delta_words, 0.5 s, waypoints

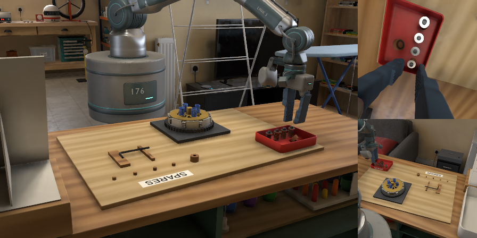R 360 355 1088, 0 100 0, -50 0 86, 29. Base. Camera 431, 0 32 95, 100 -1 0

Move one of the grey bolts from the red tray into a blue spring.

R right 3 down 30 near 4 B500500500
